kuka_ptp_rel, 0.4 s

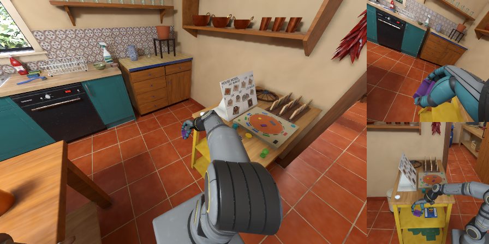R joints 40 -13 10 129 49 40 -43, 419 -80 142, 10 33 -94, 98 -21 3, 42, tips 14 13 106, 18 68 106, 3 68 106. Torso joints 473. Base. Camera 15 122 614, 68 -33 -65, -43 -90 0

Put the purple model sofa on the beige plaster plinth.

GRIP(27.3)
SET_base({forward -104.2, left -44.2, turn_left 3.55})
